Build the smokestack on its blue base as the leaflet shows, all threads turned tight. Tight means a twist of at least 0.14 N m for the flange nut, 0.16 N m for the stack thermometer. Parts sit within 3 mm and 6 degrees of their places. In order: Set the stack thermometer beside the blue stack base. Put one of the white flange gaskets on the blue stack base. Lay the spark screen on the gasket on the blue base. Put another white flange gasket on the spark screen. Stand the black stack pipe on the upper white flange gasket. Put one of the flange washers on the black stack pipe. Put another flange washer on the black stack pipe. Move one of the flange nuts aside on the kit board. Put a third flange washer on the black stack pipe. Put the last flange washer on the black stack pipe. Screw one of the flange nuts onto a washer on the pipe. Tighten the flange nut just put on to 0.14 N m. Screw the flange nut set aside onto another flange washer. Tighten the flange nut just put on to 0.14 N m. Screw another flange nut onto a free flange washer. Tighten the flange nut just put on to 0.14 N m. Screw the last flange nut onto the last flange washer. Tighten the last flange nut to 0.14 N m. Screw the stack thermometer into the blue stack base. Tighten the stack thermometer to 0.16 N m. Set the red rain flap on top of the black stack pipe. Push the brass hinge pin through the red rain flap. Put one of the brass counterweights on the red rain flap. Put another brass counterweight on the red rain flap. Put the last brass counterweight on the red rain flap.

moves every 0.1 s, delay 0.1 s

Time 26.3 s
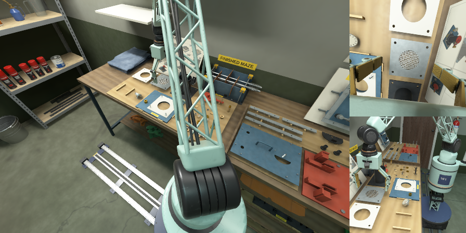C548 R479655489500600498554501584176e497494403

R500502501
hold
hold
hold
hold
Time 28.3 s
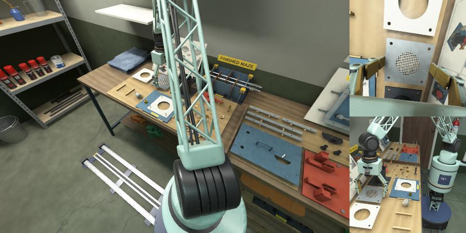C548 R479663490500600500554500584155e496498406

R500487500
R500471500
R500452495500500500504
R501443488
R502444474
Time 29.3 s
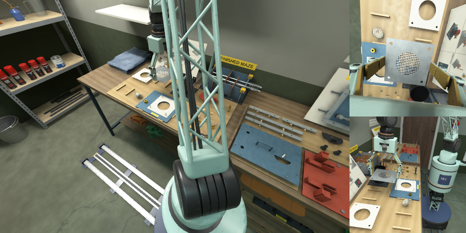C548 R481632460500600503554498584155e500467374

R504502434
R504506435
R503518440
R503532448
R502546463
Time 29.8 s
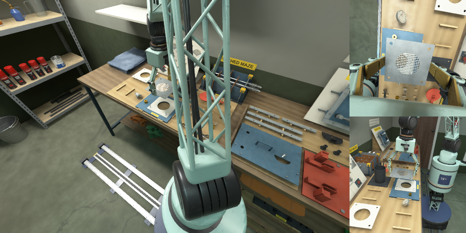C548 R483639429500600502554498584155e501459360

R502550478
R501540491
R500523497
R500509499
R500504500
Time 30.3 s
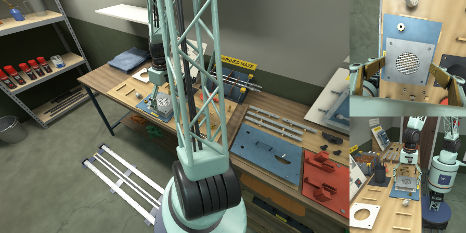C548 R483657423500600500554500584155e497467372

R500501499
R500500500
R500500500
hold
hold
hold
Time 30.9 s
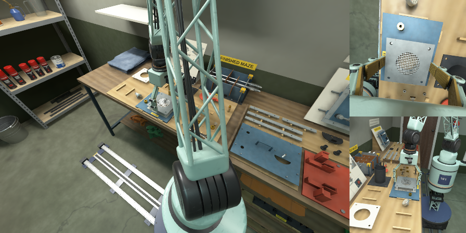C548 R483657423500600500554500584155e497467373

R500500500
R500501501
R500503501
R500504500
R500504500
R500504500
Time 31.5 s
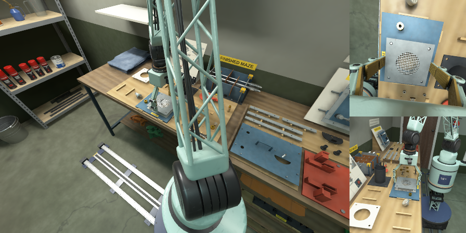C548 R483659423500600500554500584155e497468374

R500504500
R500504500
R500503500
R500503500
R500503500
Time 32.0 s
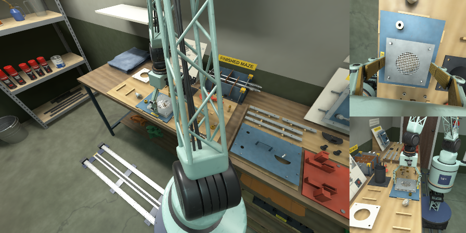C548 R483662423500600500554500584155e496470376

R500503500
R500502500
hold
hold
hold
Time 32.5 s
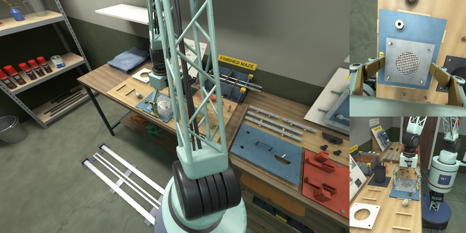C548 R483663423500600500554500584155e496471377

R500500500500500500521
hold
hold
hold
hold
hold
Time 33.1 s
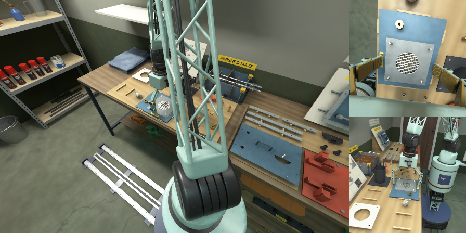C548 R483663423500600500554500584176e496471377

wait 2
R498489504
R494479511
R485480529
R477490548
R472497559
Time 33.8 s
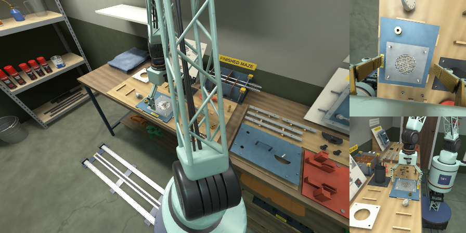C548 R479656431500600500554500584176e494470377

R472497560
R472497561
R471498561
R471498561
R471498561
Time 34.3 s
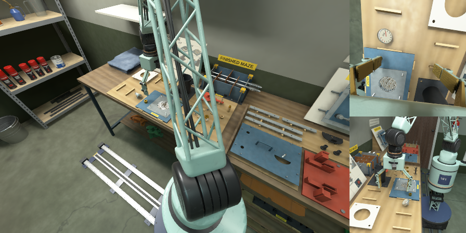C548 R464654462501600498554501584176e487484390

R471498561
R471498560
R472498561
R472498561
R472499558
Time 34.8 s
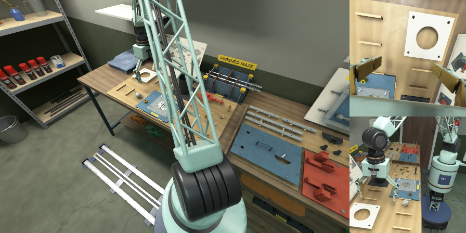C548 R450653490501600497554502584176e480498402

R474501553
R483506536
R492511518
R498509506
R499506503
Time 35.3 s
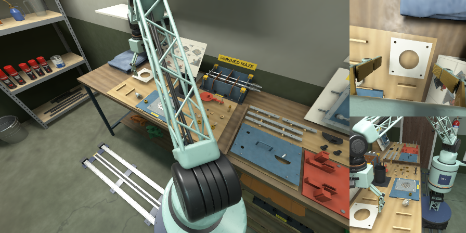C548 R440654511501600498554501584176e475517414

hold
hold
hold
hold
hold
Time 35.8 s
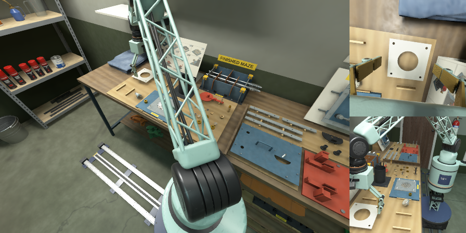C548 R439655512500600500554500584176e475516414

R500510500
R500518501
R500521501
R500514500
R500506499
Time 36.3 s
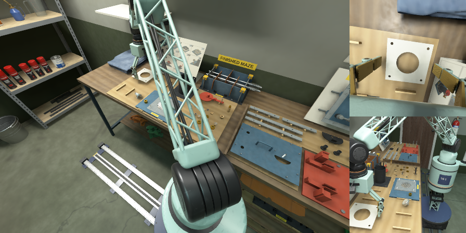C548 R440662512500600500554500584176e474520416

hold
R500500500
R500500500500500500475
hold
hold
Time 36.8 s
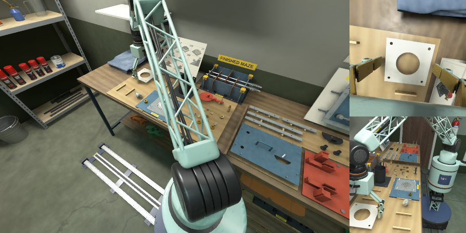C548 R439663512500600500554500584172e474520416

hold
hold
R500500500500500500493
R500500500500500500493
hold
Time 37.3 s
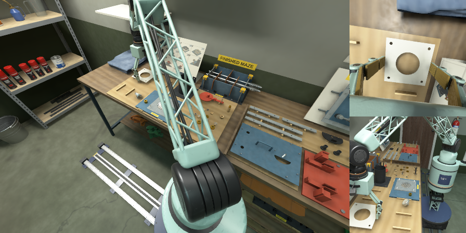C548 R440663512500600500554500584155e474520416

hold
R501489499
R502479493
R505475476
R509481458
R511488446
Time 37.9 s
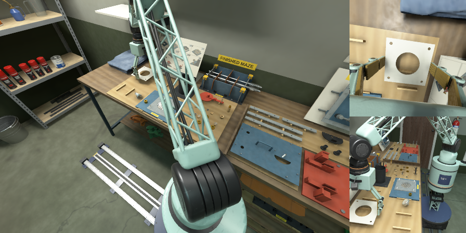C548 R441656506500600501554500584155e476508408

R513491441
R513494441
R513494441
R512494441
R512495441
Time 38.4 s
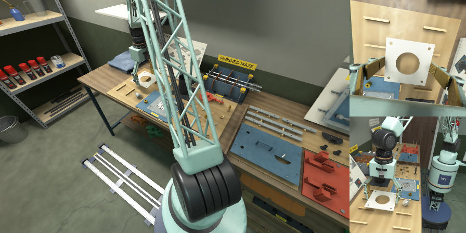C548 R448652476499600503554498584155e480486391

R512495441
R512496442
R511499446
R510504453
R506511471
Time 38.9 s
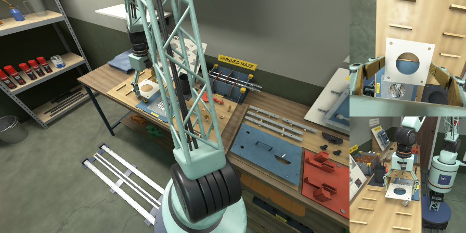C548 R454651446499600502554498584155e483473376

R502515488
R500511499
hold
hold
B499500500
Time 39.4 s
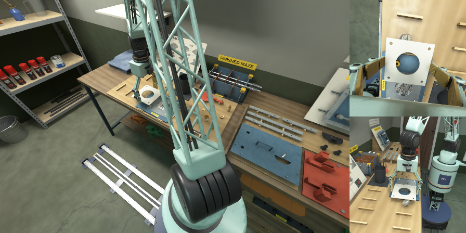C548 R456655441500600500554500584155e482475378

B492500500
B478500500
B462500500
R501499499 B451500501
B447500501
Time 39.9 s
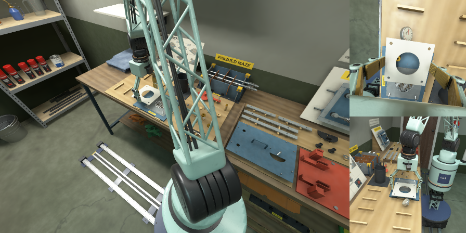C548 R456655441501600499554500584155e484475376

B449500501
B456500500
B469500500
B485500500
hold
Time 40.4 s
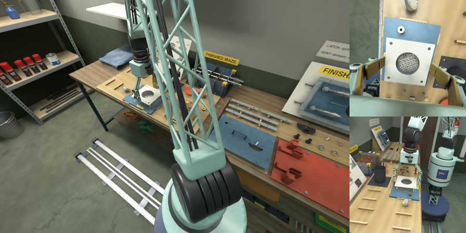C548 R455655441499600500554500584155e482474377

hold
hold
hold
hold
R501503500
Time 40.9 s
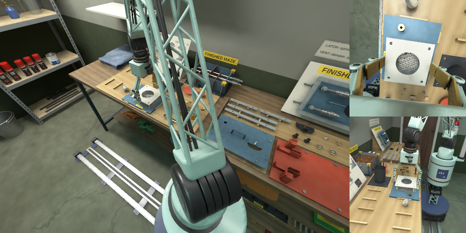C548 R456655441500600500554500584155e482475378

R501506500
R501506500
hold
R501500501
hold
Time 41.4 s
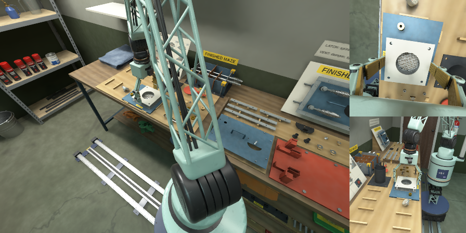C548 R456657441500600500554500584155e482476379

R500500500
hold
hold
hold
R500501500
R499502501500501500500
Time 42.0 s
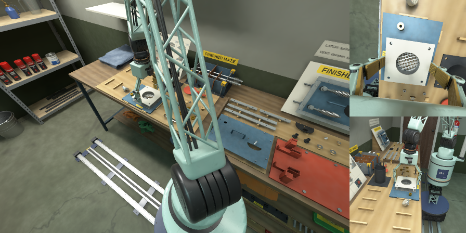C548 R456657441500600500554500584155e482476379

R499503501
R499504500
R500505500
R500505500
R500505499
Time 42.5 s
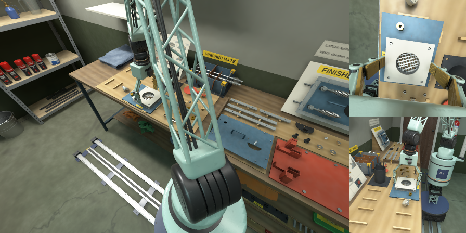C548 R456659441500600500555500584155e481477381

R500506499
R500506500
R500505500
R500504500
hold
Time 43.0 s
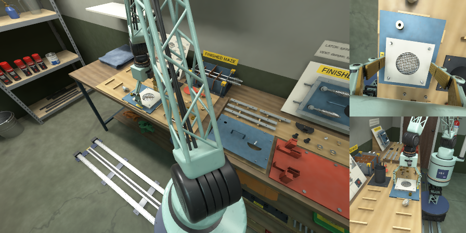C548 R456662441500600500555500584155e480479382

hold
hold
R500500500500500500500
hold
hold
R500500500500500500521
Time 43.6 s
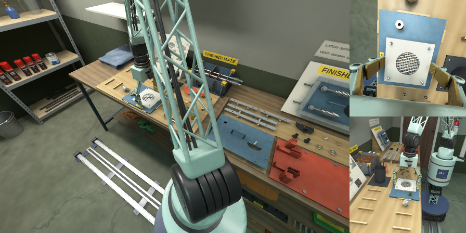C548 R456662441500600500555499584155e480479382

hold
hold
hold
hold
hold
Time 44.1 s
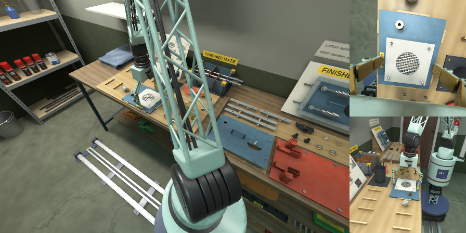C548 R456662441500600500555499584176e480479382

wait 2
R501487500
R501472501
R504454505
R509447511
R520447522
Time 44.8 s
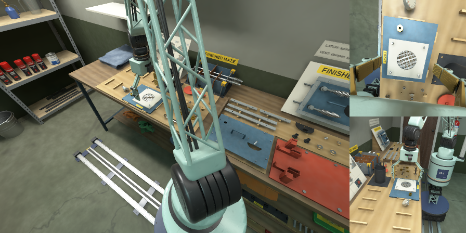C548 R457649442500600501555499584176e483473376

R529455532
R537469542
R541479546499500500460
R543486549500500500460
R544488549500500499460
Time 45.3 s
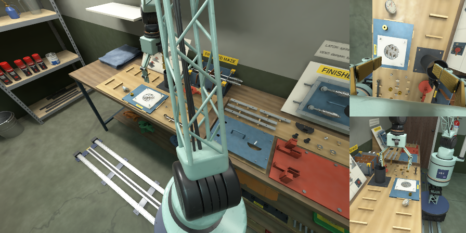C548 R475630464499600499554501584165e498470376

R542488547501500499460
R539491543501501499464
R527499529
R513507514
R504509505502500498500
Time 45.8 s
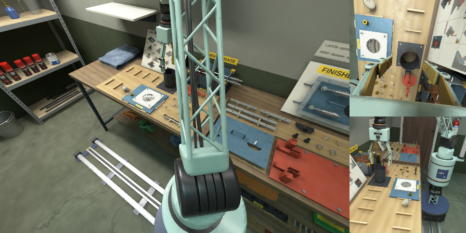C548 R491627481499600498555502584115e506476386

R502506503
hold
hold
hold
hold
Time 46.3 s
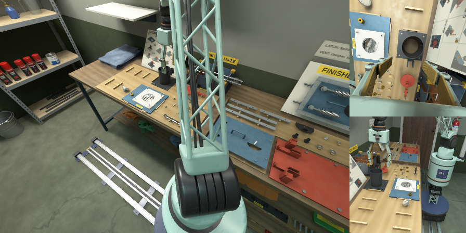C548 R492628482500600500555500584115e506476387

hold
hold
R497491504
R491484509
R480488520
R473501528
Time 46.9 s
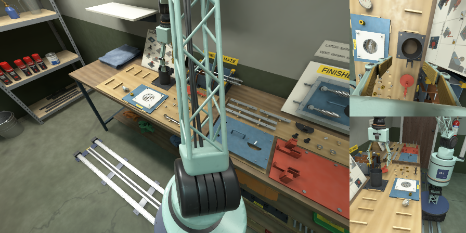C548 R489624485500600500555500584115e504477387

R478511523
R489512511
R497509503
R499506502
hold
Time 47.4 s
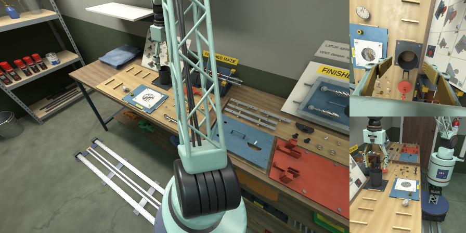C548 R481628492501600499555500584115e500483393

R501501500
hold
hold
hold
R500514500
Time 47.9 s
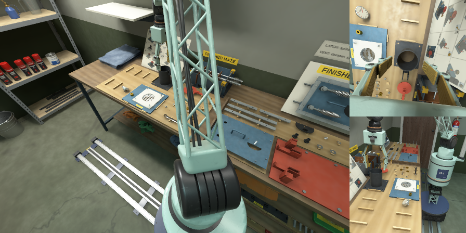C548 R482629492500600500555500584115e500483393

R500530499
R500543500
R500544500
R500535500
R500523500
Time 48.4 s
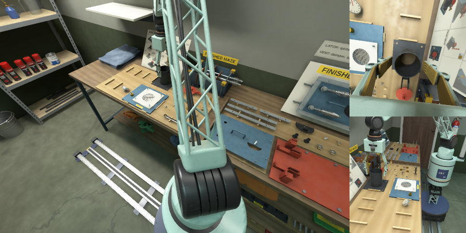C548 R482644492500600499555500584115e499489399

R500509500
hold
hold
R500499499500500500466
R500500500
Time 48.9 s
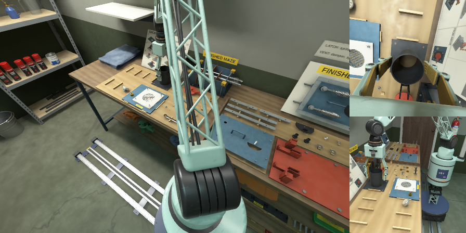C548 R482650492500600500555500584115e499492402

hold
hold
hold
hold
hold
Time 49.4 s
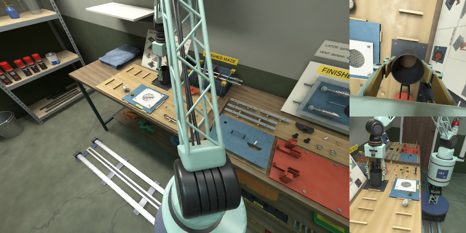C548 R482650492500600500555500584088e499492402

hold
R500500500500500500490
hold
hold
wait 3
R499487498
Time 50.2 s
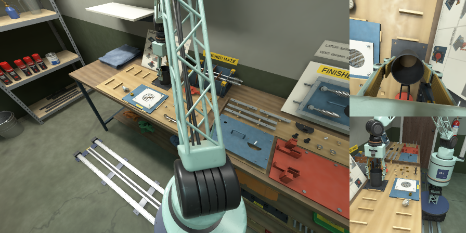C548 R482650492500600500555500584088e499492402

R497475493
R488468476
R478469458
R471479444
R469486440
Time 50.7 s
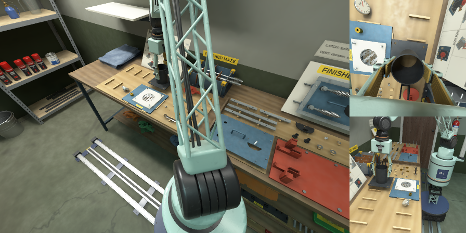C548 R476640480500600502555498583088e497483392

R468494441
R469494442
R471493443497499500500
R474494448
R481497463
